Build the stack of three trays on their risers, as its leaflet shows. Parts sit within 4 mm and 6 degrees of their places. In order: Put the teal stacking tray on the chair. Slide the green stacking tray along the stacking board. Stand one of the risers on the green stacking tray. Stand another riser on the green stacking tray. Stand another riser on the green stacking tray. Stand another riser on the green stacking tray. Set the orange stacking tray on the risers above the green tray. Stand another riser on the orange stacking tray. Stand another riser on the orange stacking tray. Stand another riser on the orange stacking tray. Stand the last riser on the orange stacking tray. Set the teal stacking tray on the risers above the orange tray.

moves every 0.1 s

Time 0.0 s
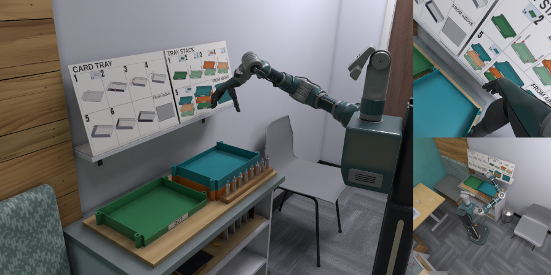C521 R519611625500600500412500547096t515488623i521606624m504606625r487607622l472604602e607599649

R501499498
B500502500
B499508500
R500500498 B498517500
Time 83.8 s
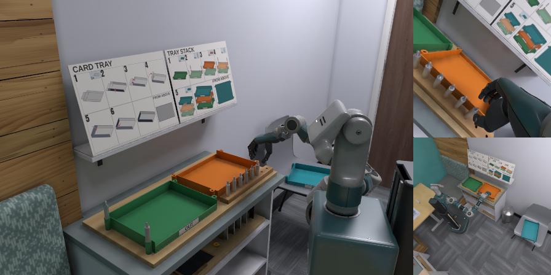C521 R553660604483598509413481545034t514522624i521571625m504572625r487572621l473574609e635651536

hold
hold
R500506499t501505500i500495500m500496500r500496500l500495500
R500514499
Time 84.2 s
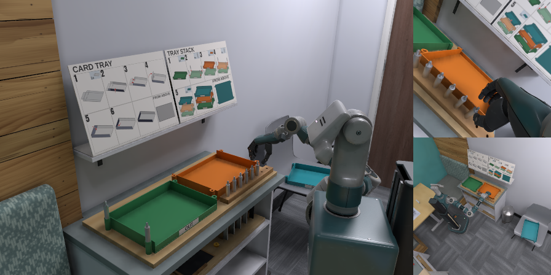C521 R553662604483598509413481545030t515524624i521569626m504570625r487570621l472572609e635652536

R500519499t500505500i500494500m500496500r500496500
R500519499t500504500i500494500m500496500r500496500l500495500
R500516499t500504500i500494500m500496500r500496500l500495500
R500511499t500504500i500494500m500496500r500496500l500495500
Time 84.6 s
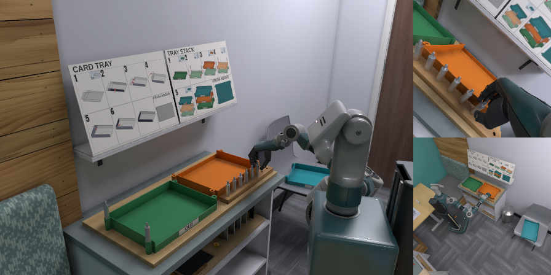C521 R554670604483598509413481545019t515530624i521562626m504565625r487565621l472566609e636653534

Rt500504500i500494500m500496500r500496500l500494500
R500501498t500504500i500495500m500496500r500496500l500494500
Rt500504500m500496500r500496500l500495500
Rt500504500m500496500r500496500
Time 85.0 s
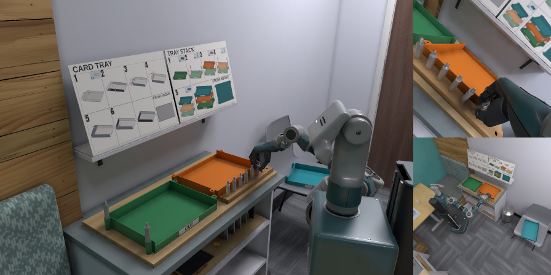C521 R554670604483598509413481545010t515534625i521557626m504561625r487560621l472559609e637653533

Rt499500500m500495500r500496500
R500498500t500503499i500497499m500500499r500493500l500496500
R500497500t500508497i500495498m500499499
R499494499t501513496i500493498
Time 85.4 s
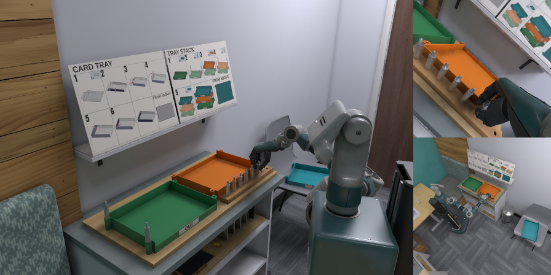C521 R554670604483598509413481545007t515535624i521554625m504561625r487553621l472555609e637653533

R499489498t501509497i500495498m500498499e496501503
R499480498t501505498i500497499m501496498
R499471499t500503499m501494498l500499500
R495459498
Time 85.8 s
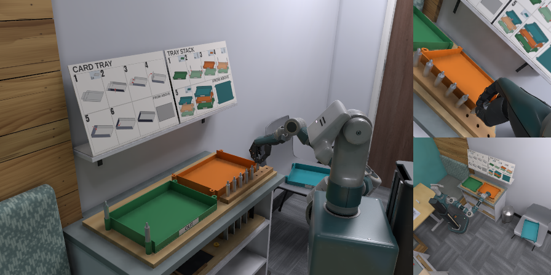C521 R553661604483598509413481545004t516537623i521551624m504561625r487552621l472554609e635652535

R489451496i500500501e483484517
R478450493500499500500e478481520
R468456490e474480521
R457470487499498499500t499505499r500499500e474480519
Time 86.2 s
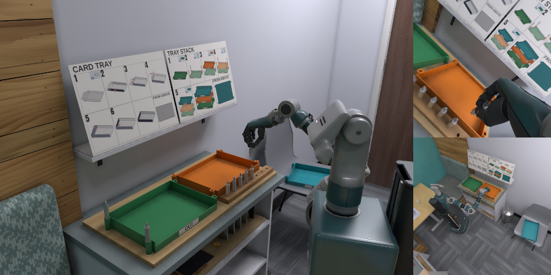C521 R543642601483598509412481544004t516537623i521551625m504560625r487552621l472554609e627644543

R449483485e474481517
R445497483500498499500e476483514
R445505483500498500500
R446509483500498500500t499506498i500499499m500494497r500499500l500499500
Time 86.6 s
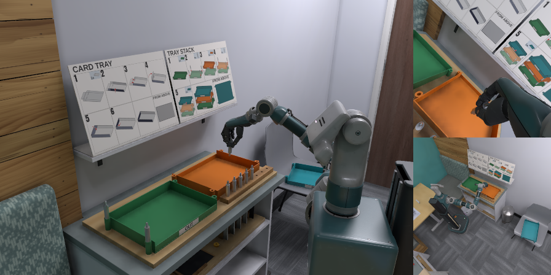C521 R523640596484598508411482542004t516537624i521551625m504560625r487552621l472554609e617637549

R447511483500498500500t499507498i500498499
R447511483500498500500t499508497m500493497
R447511484500498500500t499509497
R447511484
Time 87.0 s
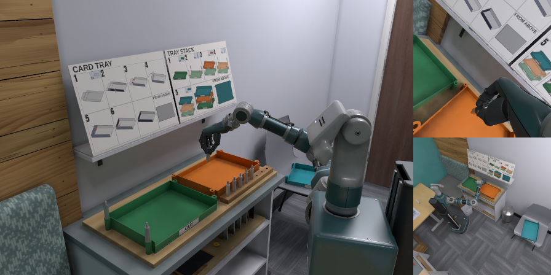C521 R498646589485599507409483539003t516538624i521551625m504560625r487551621l473553609e604630554

R447511483500498500500
R448510483
R451510484500498500500e461486502
R458509486
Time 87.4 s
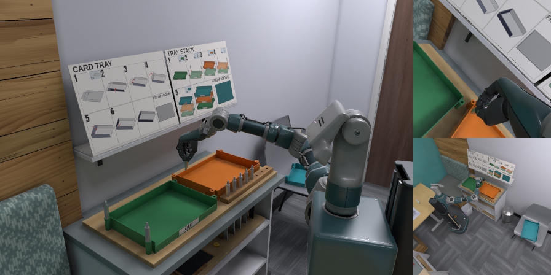C521 R476651582486599505408485537003t516538624i521551625m504560625r487551621l473553609e588624556

R466507489
R478512492
R488514495500499500500
R496510498t498508497m501493497
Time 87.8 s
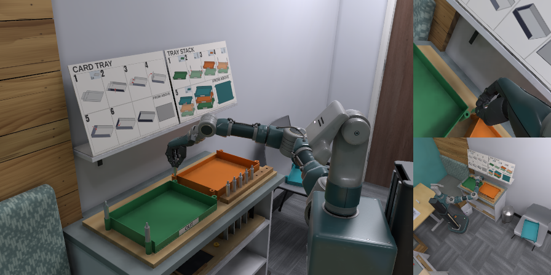C521 R467656580486599505408485536003t516538624i521551625m504560625r487551621l473553609e579622556

hold
hold
hold
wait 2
R502498498
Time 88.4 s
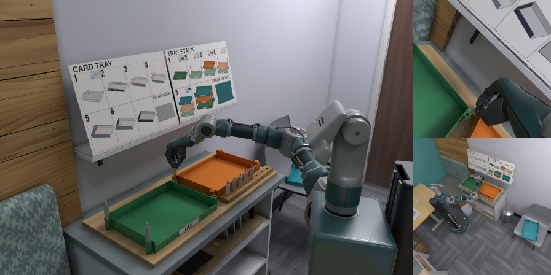C521 R467657580485599505408485536003t516538623i521551625m504560625r487551621l473553609e578622556

hold
hold
hold
R500504498
R499509497501500499500
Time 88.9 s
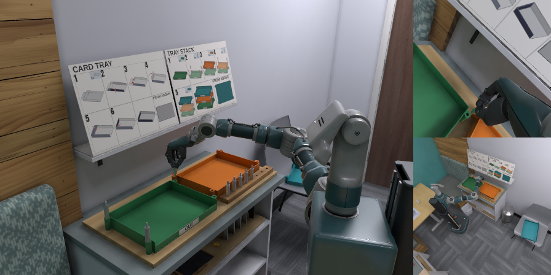C521 R467657580485599505408484536003t516538623i521551625m504560625r487551621l473553609e579623556

R499511496501500498500t497508498m500492497
R499509497
R500509498
R501509499
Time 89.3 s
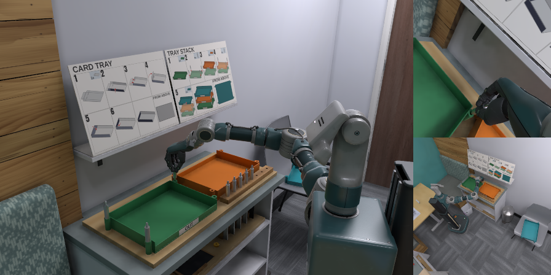C521 R467661579487599506408486536003t515538624i521550624m503560625r487551621l473553609e578623556

R501509499t498506498i499497499m501493497
R500508499m501494497
Rt497505498i500498499
R501501498t498503499i500501500m501496498
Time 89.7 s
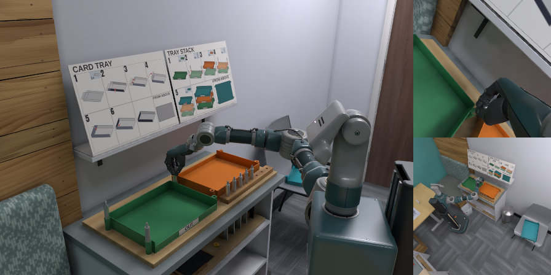C521 R467665579487599506408486536003t515537624i521550624m504560625r487551621l473553609e578624556

Rt498504499m501494498
Ri500500501
Rt499504499i500499500m500495498
Rt500501499m500498499
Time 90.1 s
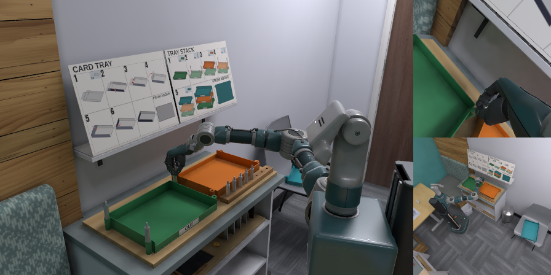C521 R467665579487599506408486536003t515537624i521550625m504561625r487551621l473553609e578624556

R501501499t500499500i500500499m500501500r500501500l500501500
Rt500499500i500502500m500502500r500502500l500502500
Rt500498500i500503500m500502500r500503500l500503500
Rt500497500i500504500m500502500r500503500l500503500
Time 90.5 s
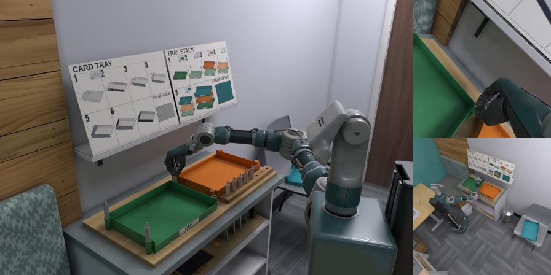C521 R467665579487599506408486536006t515536624i521552624m504563626r487552621l473555609e578624556

Rt500494500i500508500m500505500r500507500l500506500
Rt500489500i500516501m500510500r500517500l500516500
Rt500489500i500516501l500515500
Rm500505500r500512500
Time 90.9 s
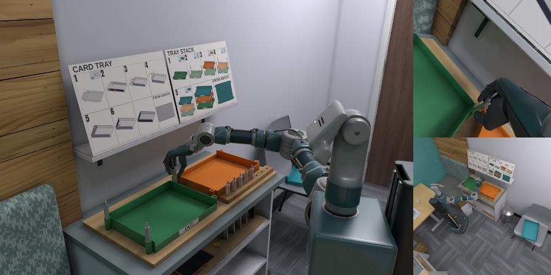C521 R467665579487599506408486536028t515526624i521566625m504571626r487567621l473569610e578624556

Ri500505500m500500499l500505500
Rm500499500
R501497499l500502500
R501487499
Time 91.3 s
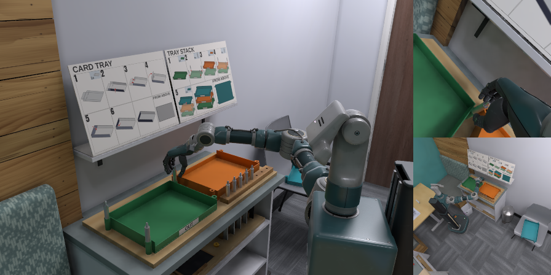C521 R467665579487599506408486536034t515522624i521571625m504572625r487572621l473573610e578624556

R503474499
R510462500
R520457502500501500500
R534466506500502501500
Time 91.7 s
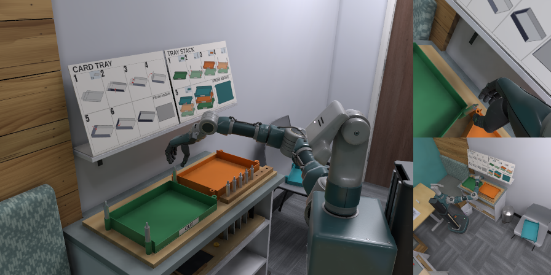C521 R469654580487599506408486536034t515522624i521571625m504572625r487572621l473574610e580622556

R547480508500502501500
R554495511500502501500
R555504510500502501500
R554509510
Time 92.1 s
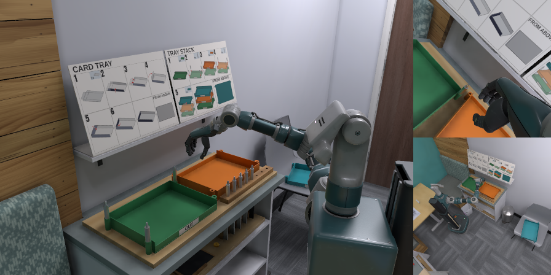C521 R491647584485599507409484539034t515522624i521571625m504571625r487572621l473574610e598628555

R554509509500502500500
R554509510500502501500e542522486
R555509510501502501500e541525484
R555509510500502501500e538524482
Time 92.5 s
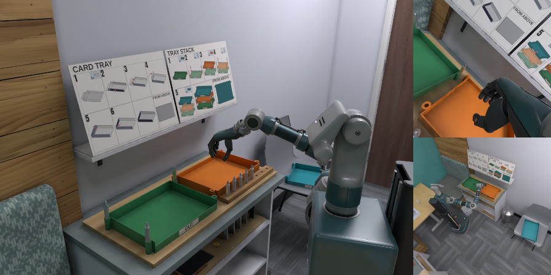C521 R514651589484598508411482541034t515522624i521571625m504571625r487572621l473574610e617637549

R554509510500502500500e536522480
R553508510500502501500
R550507509
R544507508500502500500
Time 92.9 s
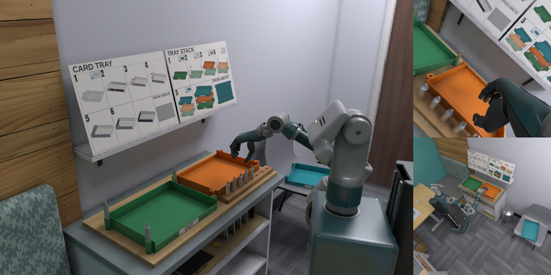C521 R536655593483598508412481544034t515522624i521571625m504571625r487572621l473574610e631645540

R534508506
R522511504500501500500e511511489
R512513502
R505510500
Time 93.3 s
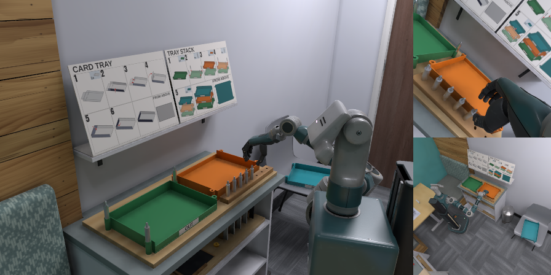C521 R547659595482598509413480545034t515522624i521571625m504571625r487572621l473574610e636649535

hold
hold
hold
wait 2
R499500500
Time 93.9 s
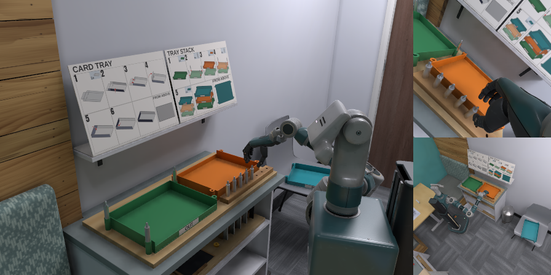C521 R547661595483598509413481545034t515522624i521571625m504571625r487572621l473574610e637650535

hold
hold
hold
R499506498t500504500i500496500m500495499r500496500l500496500
R499513498m500495499
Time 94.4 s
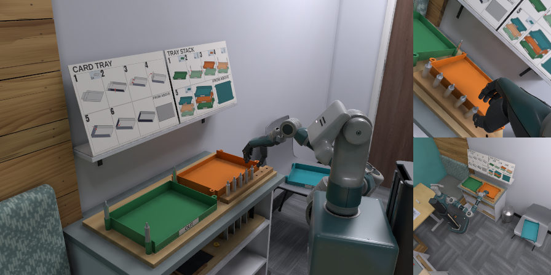C521 R547662596483598509413481545033t515523624i521570625m504571625r487571621l473573610e637650535

R499518498t500504500i500496500m500495500r500496500l500496500
R499518498t500503500i500496500m500496500r500496500l500495500
R500515499t500503500i500496500m500496500r500496500l500495500
R500510499t500503500i500496500m500495500r500496500l500495500
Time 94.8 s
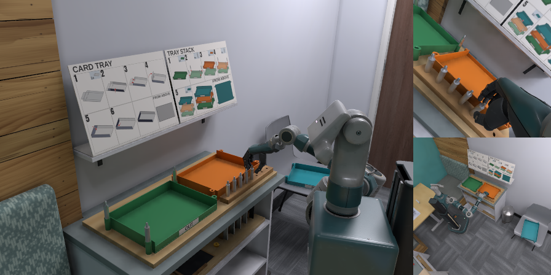C521 R547669595483598509413481545022t515527624i521565625m504564625r487565621l473567610e638651533

R500505499t500503500i500496500m500496500r500496500l500494500
Rt499503500i500496500m500496500r500496500l500494500
Rt499504500i500496500m500495500r500496500l500494500
Ri500496500r500496500
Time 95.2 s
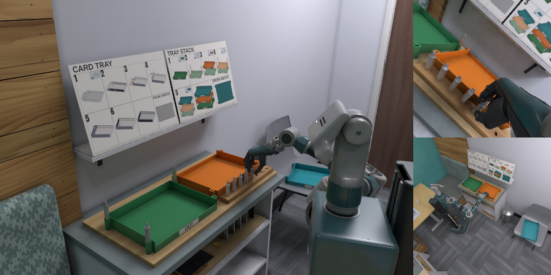C521 R547670595483598509413481545015t515530624i521560625m504560625r487561621l473561610e639651533

Rt500504500i500496500m500497500r500496500
Rt500501500i501500500m500499500r500495500l500498500
R499500499t501505498i500499499m500499499r500495500l500497500
Rt501509497i500497498m500498498
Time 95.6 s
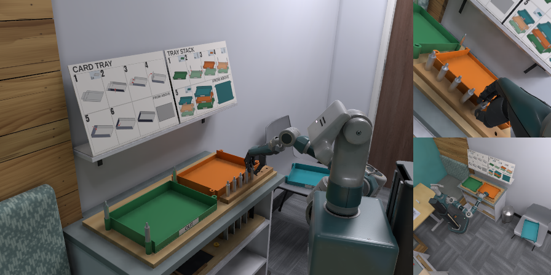C521 R547670595483598509413481545011t515532624i521558625m504558625r487555621l473557610e639651533

R500499499t501511497i499495498m500497498e499503500
R500497499t500509498e497505501
R500493499e499500501
R499489499i500494499m501496499r500499500l500499500e499497502
